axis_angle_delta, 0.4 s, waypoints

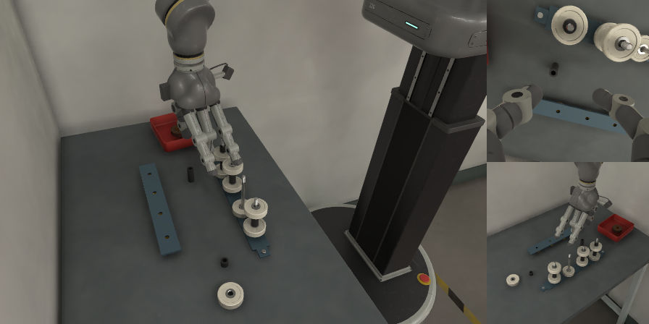R 577 -21 140, 0 0 -100, -24 97 1, 57, tips 0 -42 176, 30 122 159, 0 39 178, -30 125 157. Base. Camera 725 641 629, -29 -72 -63, -94 35 2

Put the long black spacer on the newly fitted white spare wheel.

position: 1.4 -2.2 -6.0; rotation: -0.03 0.00 -1.00 13.4; gripper: 5.7; thumb: 0.0 0.0 0.0; index: 0.0 0.3 -0.3; middle: 0.0 0.0 0.0; ring: 0.0 0.0 0.0
base: 0.0 0.0 0.0
